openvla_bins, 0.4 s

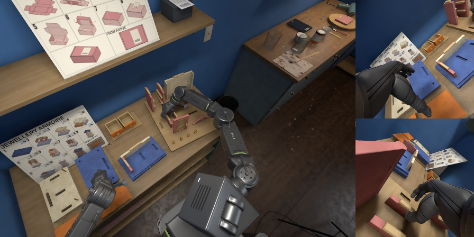R -62 -18 1145, -3 52 85, -88 39 -27, 33, tips 12 16 104, 20 62 105, 5 62 105, -8 34 56, -18 33 50. L -309 280 783, -3 53 85, 60 69 -40, 81, tips 13 10 103, 18 -89 104, 3 -90 105, -11 -90 102, -24 -88 86. Base. Camera 1069, 4 -53 -85

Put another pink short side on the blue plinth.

127 133 135 128 128 128 94 129 130 128 128 126 128 128 126 128 128 128 128 128 128 128 128 128 128 128 128 128 255 128 128 128 128 128 128 128 128 128 128 128 128 128 128 128 128 128 128
